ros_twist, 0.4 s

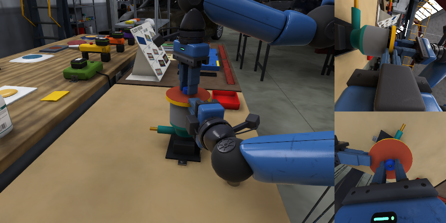R 511 -56 191, 0 0 -100, 81 -59 0, 27. L 476 -2 168, 56 -83 0, 0 0 100, 10. Base. Camera 336 523 416, 34 -83 -44, -92 -39 1

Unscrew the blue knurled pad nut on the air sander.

right_twist: {linear: {x: 0.001, y: 0.000, z: 0.000}, angular: {x: 0.00, y: 0.00, z: 2.07}}
right_gripper: {position: 0.000}
left_twist: {linear: {x: 0.000, y: 0.000, z: 0.000}, angular: {x: 0.00, y: 0.00, z: 0.00}}
left_gripper: {position: 0.000}
cmd_vel: {linear: {x: 0.000, y: 0.000}, angular: {z: 0.000}}
